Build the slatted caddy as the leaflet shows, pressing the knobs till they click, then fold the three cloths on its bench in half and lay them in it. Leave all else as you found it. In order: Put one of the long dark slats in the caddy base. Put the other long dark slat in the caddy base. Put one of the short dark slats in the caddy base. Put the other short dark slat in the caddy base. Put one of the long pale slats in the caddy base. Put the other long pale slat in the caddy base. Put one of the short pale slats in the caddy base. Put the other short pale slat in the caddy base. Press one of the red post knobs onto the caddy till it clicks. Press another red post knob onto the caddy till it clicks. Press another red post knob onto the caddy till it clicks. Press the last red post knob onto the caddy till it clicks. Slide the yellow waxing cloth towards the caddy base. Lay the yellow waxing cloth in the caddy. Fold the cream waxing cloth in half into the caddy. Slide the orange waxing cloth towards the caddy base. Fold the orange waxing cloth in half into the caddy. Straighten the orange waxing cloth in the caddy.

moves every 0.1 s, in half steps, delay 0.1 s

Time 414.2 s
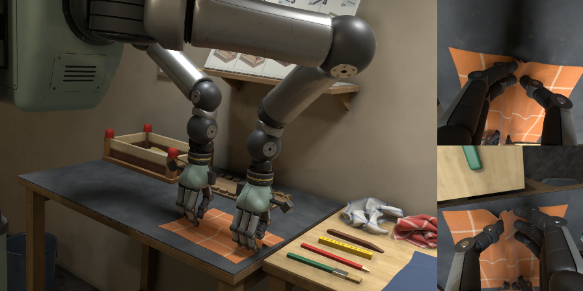C513 R531612495500600499435499424011t500485644i523514645m500513645r477513645e551495441 L496611526499600499561501579004t500524644i523502645m500503646r477484646e450498568

L493502496
R497504497i500499500m500499500
hold
R497502497
Rt500503499
L495504497
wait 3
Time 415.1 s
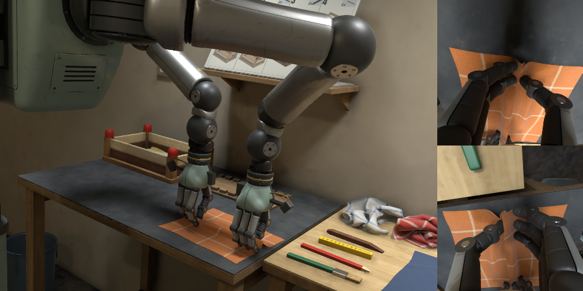C513 R531612495500600499435499424009t500486643i523513645m500513645r477512645e551495440 L495611526499600499561501579004t500524644i523502645m500503646r477484646e450498568

hold
Rt500504499i500499500m500499500r500499500 Lt500494499i500501500m500501499r500501500
Ri500498500m500498500 L494502499
Rt500504499
Ri500498500r500499500 Lt500494499i500502500
Rt500503499i500498500m500498500r500499500 L496504499t500494499
Rt500503499 Li500502499
Ri500498500r500498500 L496502499r500501500
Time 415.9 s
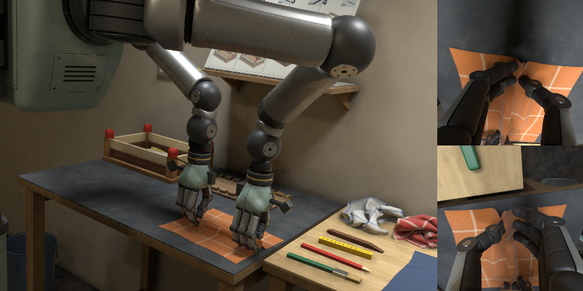C513 R531612495500600498435498424005t500489643i523512645m500511645r477511645e551495441 L495611526499600499561501579003t500522644i523503646m500502645r477485646e450498568

Rm500498500
Rt500502500i500498500
Lm500503499
Lt500494499
Rt500503499i500497499m500497499
Rr500498500 L496504499
Lr500501500
Ri500498500 L496502499
hold
Rt500503499
